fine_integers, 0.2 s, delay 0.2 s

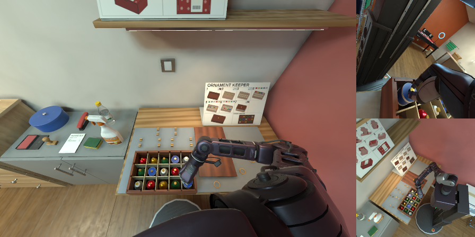R 227 -115 104, -5 8 -100, -50 86 9, 2, tips 13 28 105, 13 49 106, 6 37 58, -8 35 51, -18 33 47. Base. Head -20 50. Camera 122 -29 705, 60 -22 -77, -34 -94 0
22747,-11531,10396,8163,-30004,-1377,168,1272,2843,10465,1331,4877,10638,559,3665,5777,-791,3495,5131,-1775,3304,4715,0,0,0,-3497,8743

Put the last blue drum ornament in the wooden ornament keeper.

22664,-11483,7044,8155,-29965,-1456,59,1347,3376,10329,1418,4286,10476,556,3666,5768,-795,3504,5110,-1759,3303,4714,-9,0,1,-3493,8743
